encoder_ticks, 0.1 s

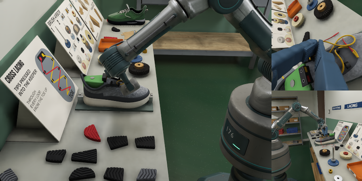R joints 8 42 86 -54 76 4, 580 -269 971, -27 -75 -60, -35 66 -67, 0. Torso joints 118. Base. Camera 849 650 1502, -29 -79 -54, -94 34 2
2134,2522,3031,1436,2916,2093,0,118,0,0,2048

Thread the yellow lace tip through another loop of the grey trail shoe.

2135,2522,3031,1436,2915,2092,0,118,0,0,2048
